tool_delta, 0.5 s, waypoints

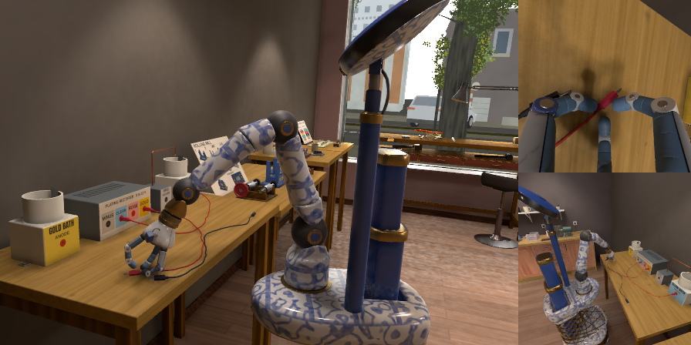R -307 505 1060, -47 86 -20, -71 -24 67, 24, tips 0 -20 132, 17 10 133, -17 10 132. Base. Camera 1374, 1 20 98, 100 -4 0

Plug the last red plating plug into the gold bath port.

R496497508500500500501i500500500m500500500 B500500500
